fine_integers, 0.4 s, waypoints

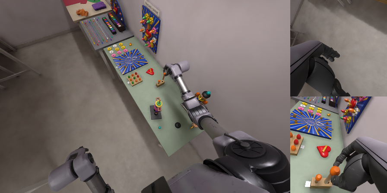R 603 -436 237, 6 20 -98, 95 -33 -1, 7, tips 14 30 124, 22 61 125, 5 44 64, -12 42 56, -27 39 52. L 276 328 274, -34 27 -90, -93 1 36, 96, tips 15 12 123, 26 -105 124, 5 -106 125, -16 -106 122, -40 -102 103. Base. Head -28 66. Camera 213 -28 935, 36 -19 -91, -47 -88 0
60293,-43627,23741,-24465,-17429,-2447,722,1381,3029,12396,2174,6145,12515,500,4357,6415,-1164,4151,5650,-2743,3875,5175,27623,32839,27376,20484,-21899,-6880,9600,1501,1202,12307,2592,-10545,12443,500,-10622,12529,-1612,-10634,12168,-3973,-10203,10318,0,0,0,-4870,11502

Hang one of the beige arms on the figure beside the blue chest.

57298,-40451,29897,-21409,-20652,-2093,0,1691,4698,11903,2080,4637,11976,500,4460,6241,-1163,4248,5562,-2742,3972,5090,27607,32851,27378,20489,-21905,-6889,9600,1500,1197,12309,2592,-10541,12444,500,-10618,12530,-1612,-10633,12168,-3972,-10201,10319,-28,0,0,-4867,11503
